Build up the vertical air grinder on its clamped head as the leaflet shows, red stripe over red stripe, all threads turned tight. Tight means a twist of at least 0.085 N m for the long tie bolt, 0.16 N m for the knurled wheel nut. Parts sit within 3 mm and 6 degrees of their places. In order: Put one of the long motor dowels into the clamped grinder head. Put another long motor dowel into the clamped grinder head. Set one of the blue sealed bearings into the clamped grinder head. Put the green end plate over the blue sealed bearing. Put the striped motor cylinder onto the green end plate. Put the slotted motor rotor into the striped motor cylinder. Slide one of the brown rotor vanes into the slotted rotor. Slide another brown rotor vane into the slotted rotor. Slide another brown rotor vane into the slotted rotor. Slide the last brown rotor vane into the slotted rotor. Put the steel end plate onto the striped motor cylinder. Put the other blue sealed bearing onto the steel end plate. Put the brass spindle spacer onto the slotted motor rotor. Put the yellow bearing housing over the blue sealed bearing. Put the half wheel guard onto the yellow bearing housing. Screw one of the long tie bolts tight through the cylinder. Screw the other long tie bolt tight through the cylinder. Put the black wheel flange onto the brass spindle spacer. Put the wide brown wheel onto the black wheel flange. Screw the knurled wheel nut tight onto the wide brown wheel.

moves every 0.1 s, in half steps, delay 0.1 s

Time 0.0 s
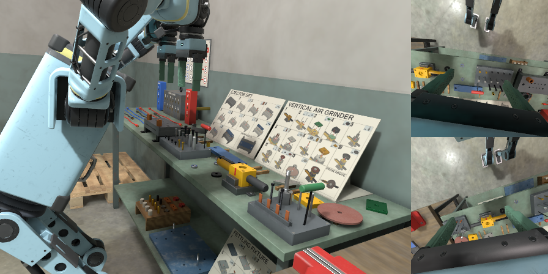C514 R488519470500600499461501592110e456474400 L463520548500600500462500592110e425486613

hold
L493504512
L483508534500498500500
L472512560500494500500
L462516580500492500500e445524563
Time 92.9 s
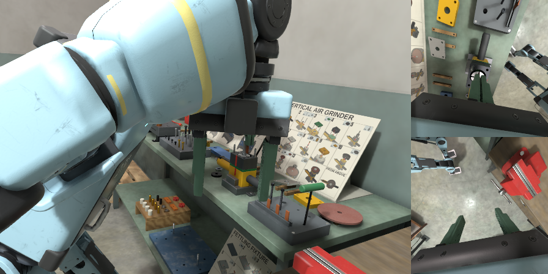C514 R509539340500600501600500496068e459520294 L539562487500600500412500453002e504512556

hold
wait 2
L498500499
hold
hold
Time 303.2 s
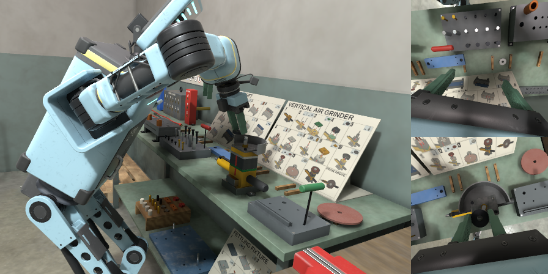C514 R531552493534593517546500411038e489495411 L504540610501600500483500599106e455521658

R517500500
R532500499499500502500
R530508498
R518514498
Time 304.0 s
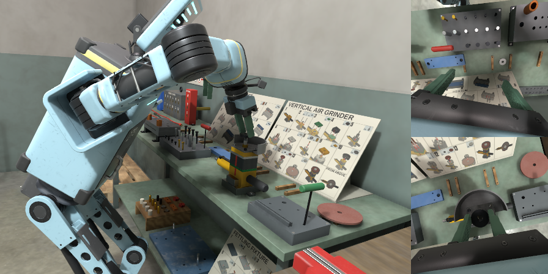C514 R537554492533593517545500411038e491496412 L504540610501600500483500599106e455521658

R500492500
R500486500
R500488500
hold
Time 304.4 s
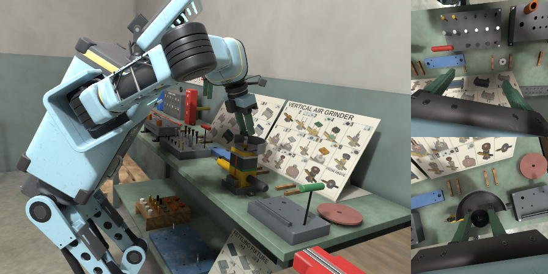C514 R537553493533593517545500411038e491496412 L504540610501600500483500599106e455521658

hold
hold
R501504498496500505500
R501508498493500508500
R502506501493500506500
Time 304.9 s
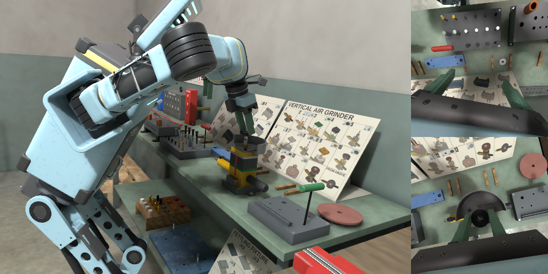C514 R537553492532594516546500411038e491496413 L504540610501600500483500599106e455521658

hold
hold
hold
R500502500
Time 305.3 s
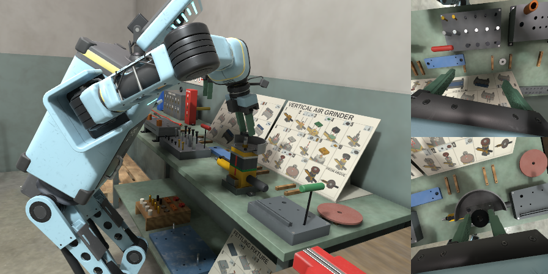C514 R537553492529595513546499411038e492496414 L504540610501600500483500599106e455521658

R500506500
R501508498
R501508498
R500506500
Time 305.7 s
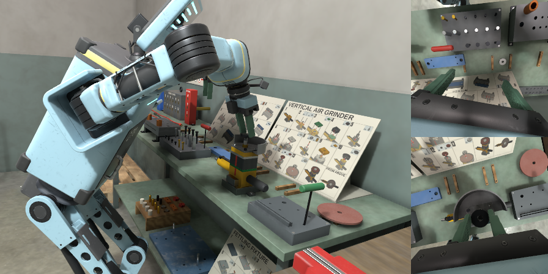C514 R537555492529595513546498411038e492496414 L504540610501600500483500599106e455521658

hold
hold
hold
R500514500
R500528500
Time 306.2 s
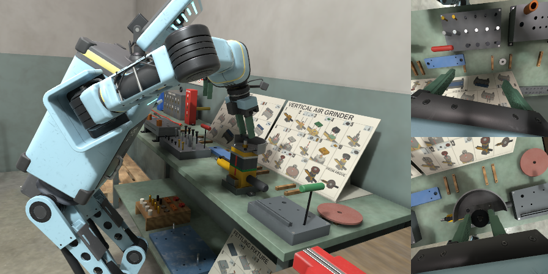C514 R537555492529595513546499411038e492496414 L504540610501600500483500599106e455521658

R500528500
R498520499
R500510500
hold
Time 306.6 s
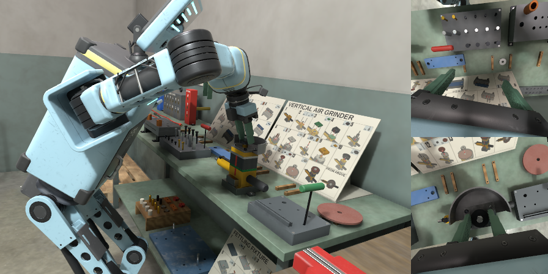C514 R537560492529595513546499411038e494499414 L504540610501600500483500599106e455521658

hold
hold
R500498500500500500512
hold
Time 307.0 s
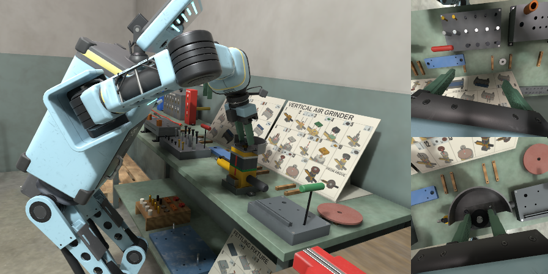C514 R537561492529595513546499411038e494499414 L504540610501600500483500599106e455521658

hold
hold
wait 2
R500474500
R503446499500502500500
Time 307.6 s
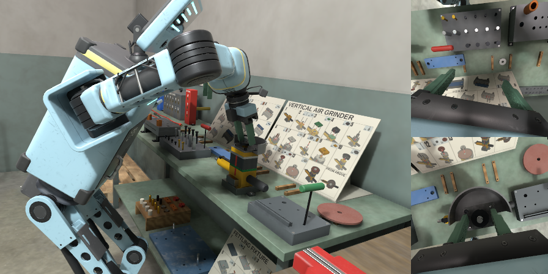C514 R537560492529595513546499411050e494499414 L504540610501600500483500599106e455521658

R513428488503508497500e480470497
R528430476504516495503
R545456463505526491500
R556484457506532489500
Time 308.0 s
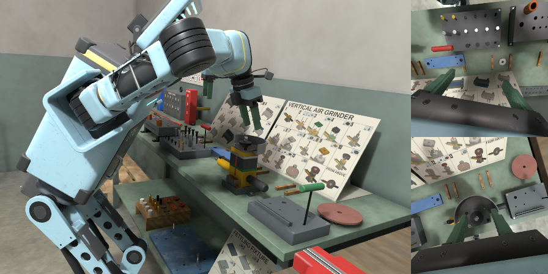C514 R541546489533594513538499407053e490494413 L504540610501600500483500599106e455521658

R561498450504534489500
R561498450505534487500
R559498449503536486500
R559498449503536486503e498498499
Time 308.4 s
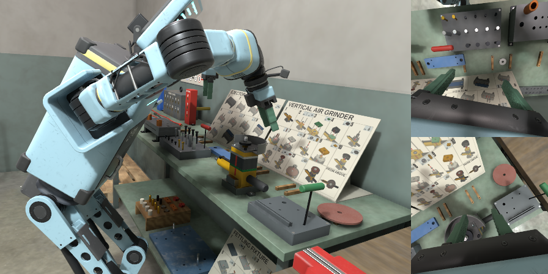C514 R554545478543590506513501401053e489495410 L504540610501600500483500599106e455521658

R560498452501534485500e501496504
R559496449501534485500e504500506
R560498447499534485500e507502509
R560498447499534485503
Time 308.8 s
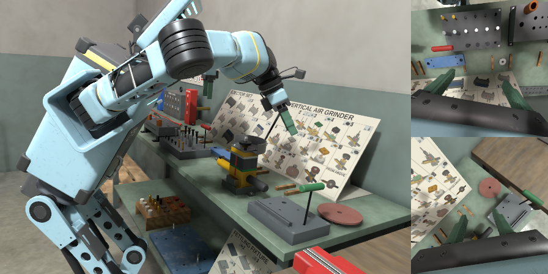C514 R567545467552585495487502401056e489495411 L504540610501600500483500599106e455521658

R557498449498534487500
R557498449497534486500
R557502449497534486500
R555510448497534486500
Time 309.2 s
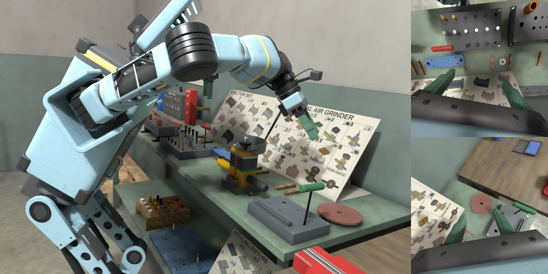C514 R580544456557579479462503408059e492496414 L504540610501600500483500599106e455521658

R555522448494534487500
R552538451494532487503
R546564457495528490500e533534533
R536588466495522492500e530542528
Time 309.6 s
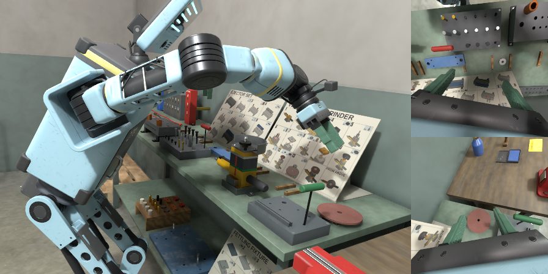C514 R592551444556573462440504420062e498500420 L504540610501600500483500599106e455521658

R520604482496512494500e527548519
R507608494499504497500
R501604498
R500592500e515560495
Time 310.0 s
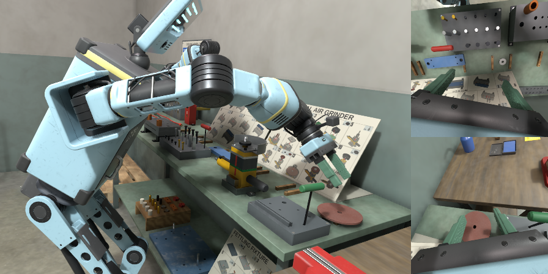C514 R595574441555571456434505425062e503510424 L504540610501600500483500599106e455521658

R499572502e512552496
R500548500e506532500
R500524500
hold
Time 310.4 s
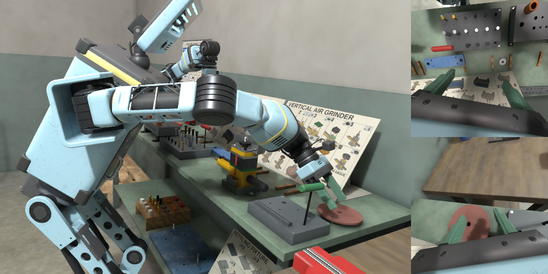C514 R595587441555571456434504425062e506521424 L504540610501600500483500599106e455521658

hold
hold
R501514503
R503526503
R503530503
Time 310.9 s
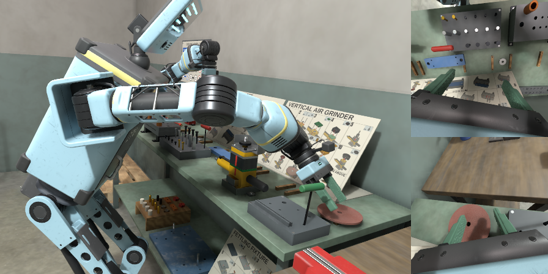C514 R595589441555571456434505425062e506522424 L504540610501600500483500599106e455521658

R503522503
R501514503
hold
hold
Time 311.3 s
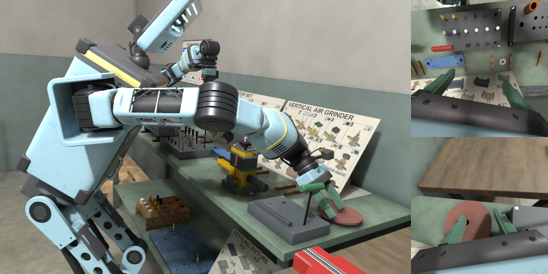C514 R596594441555571456434504425062e507525426 L504540610501600500483500599106e455521658

hold
R501500498
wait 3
R500502500
R500506500
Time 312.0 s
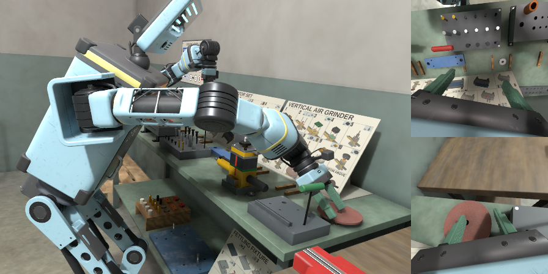C514 R596594441555571456434505425062e507525426 L504540610501600500483500599106e455521658

R500508500
R500510500
R500510500
R500510500
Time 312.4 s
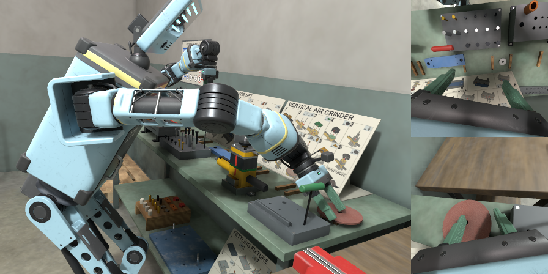C514 R596595441555571456434505425062e507526426 L504540610501600500483500599106e455521658

R500510500
R500510500
R500500500
hold
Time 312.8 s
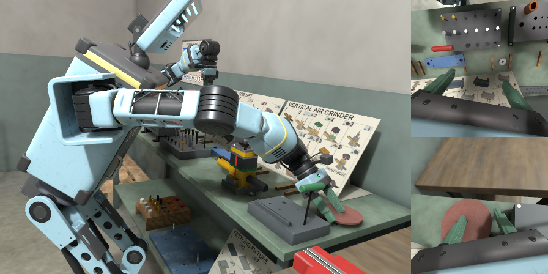C514 R596597441556571456434505425062e507527426 L504540610501600500483500599106e455521658

hold
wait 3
R498498499
R498498499500500500481
R501498498
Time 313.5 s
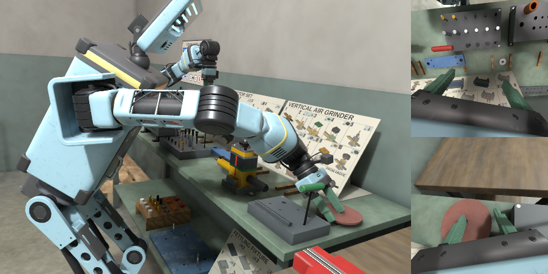C514 R596596441555571456434505425062e507527426 L504540610501600500483500599106e455521658

hold
hold
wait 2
R500492500
R500484500
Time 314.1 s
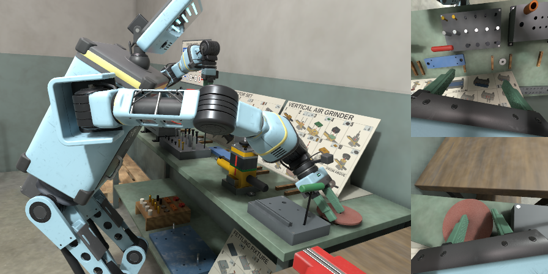C514 R596596441555571456434505425053e507526426 L504540610501600500483500599106e455521658

hold
R499494502
hold
hold
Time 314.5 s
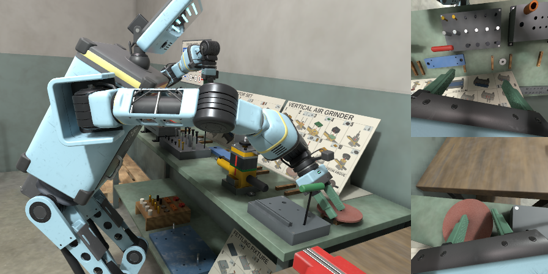C514 R596594441555571456434504425053e507525426 L504540610501600500483500599106e455521658

R493474502
R485446505
R478418509
R473408509
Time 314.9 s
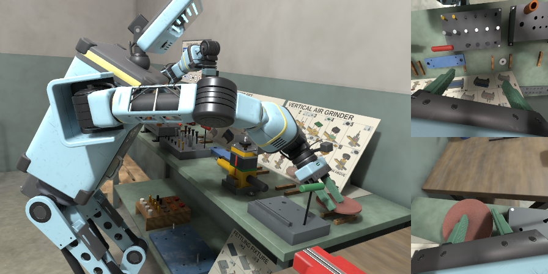C514 R594586442555571456434505425053e506522424 L504540610501600500483500599106e455521658

R471400509e480438486
R469400510
R461404513
R453410519
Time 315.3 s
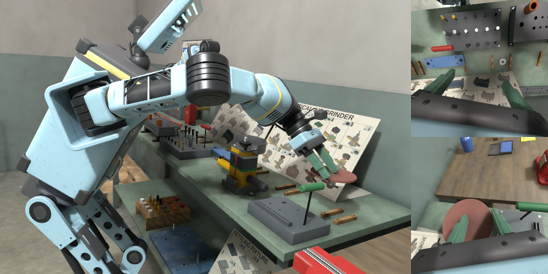C514 R587565444555571456435505425053e501509420 L504540610501600500483500599106e455521658

R439422522
R424436528e469452485
R414458532498500499500e469458485
R406476536500498500500
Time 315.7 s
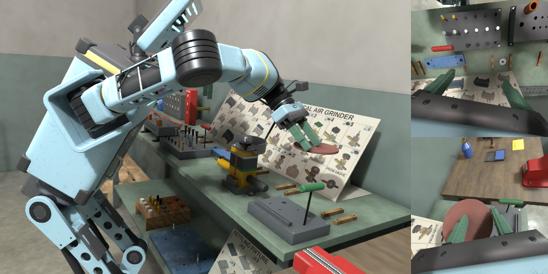C514 R573549450556571456435505424053e495499416 L504539610501600500483500599106e455521658

R404492535e484496479
R404496535
R402502536500500500500
R401500538501498498500
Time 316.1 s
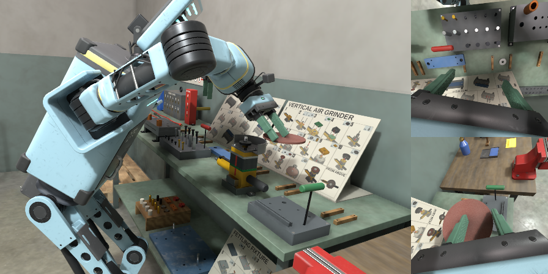C514 R552547457556571457436505424053e490495412 L504540609501600500483500599106e455521658

R401502538500498500500
R402502536e495474519
R409504535
R421508531500498500500
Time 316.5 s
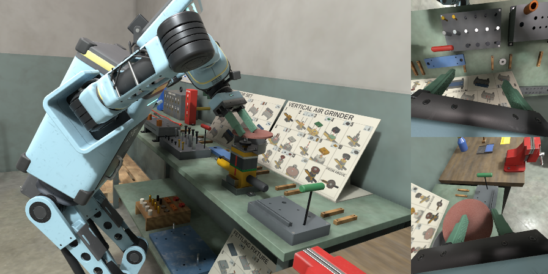C514 R531547465557570457437505423053e489491414 L504540610501600500483500599106e455521658

R448518521
R472524511502500501500
R490518505
hold
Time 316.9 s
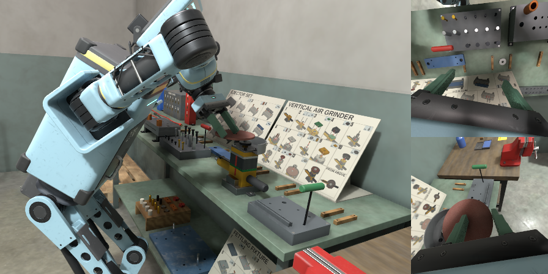C514 R521550469557570458437505422053e490489419 L504540610501600500483500599106e455521658

R499502502
hold
R503500503
R512500515
R521500531
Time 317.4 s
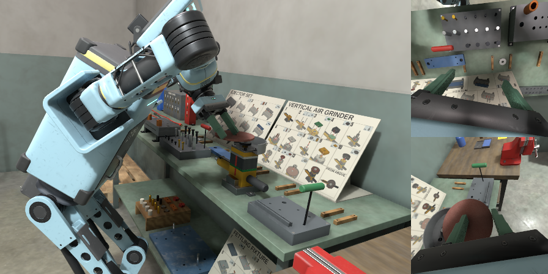C514 R521551470557570458437505422053e491490419 L504540610501600500483500599106e455521658

R529500543e516496542
R534498547
R534498547
R531500543
